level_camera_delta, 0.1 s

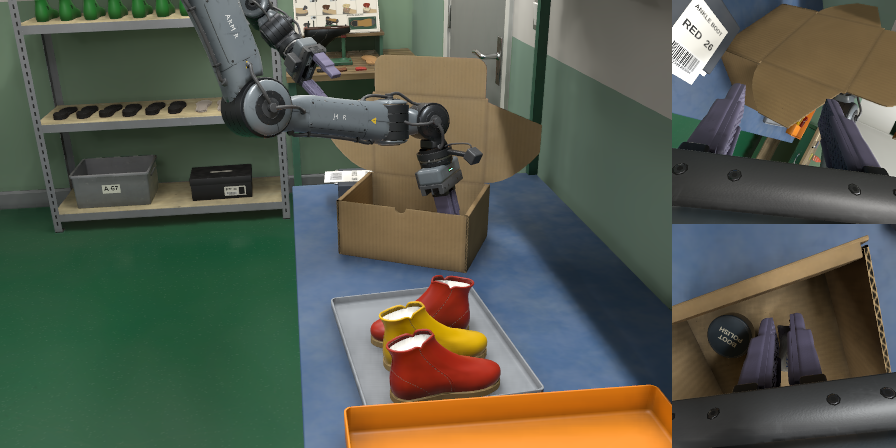R 210 575 1333, 23 96 -14, -52 0 -86, 13. L -32 372 1685, 58 53 -62, 36 -85 -39, 68. Base. Camera 653, -1 39 92, 100 4 0

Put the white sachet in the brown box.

R505531495500500500499 L500500500 B500500500
